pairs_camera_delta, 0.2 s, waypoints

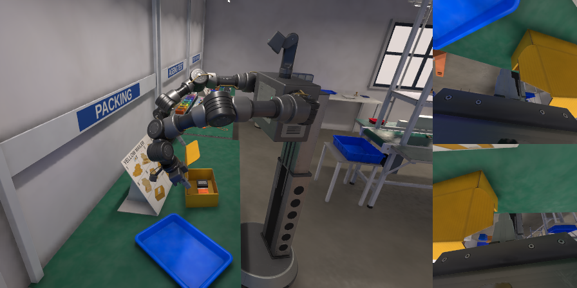R -188 -2 1354, 52 80 29, -7 -29 95, 0. L -120 172 992, 40 69 60, -24 -55 80, 0. Base. Camera 774, 8 -90 -42

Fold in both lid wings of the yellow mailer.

R: position x=+0 y=+0 z=+0 | L: position x=+0 y=-1 z=+1 rotation rx=+0.0 ry=+0.0 rz=+0.1 | base forward=+0 left=+0 turn_left=+0.0
